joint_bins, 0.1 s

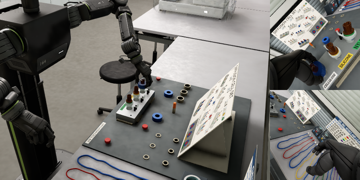R joints 119 112 -114 135 78 -63 11, 362 -370 1026, 0 0 -100, 97 26 0, 42, tips 13 12 105, 20 66 105, 5 67 105, -8 33 55, -18 33 50. L joints 108 74 -139 127 36 -42 68, 430 281 896, -3 2 -100, -98 18 4, 40, tips 13 -13 105, 20 -65 105, 5 -66 105, -8 -34 49, -18 -33 44. Torso joints 748. Base. Camera 858 -802 1602, -33 77 -54, 91 41 3

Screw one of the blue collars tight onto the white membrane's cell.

128 128 128 128 128 128 128 133 128 128 128 128 128 128 128 128 128 128 128 128 128 128 128 123 129 135 119 183 135 53 78 128 128 128 128 128 128 128 128 128 128 128 128 128 128 128 128 128 128 128
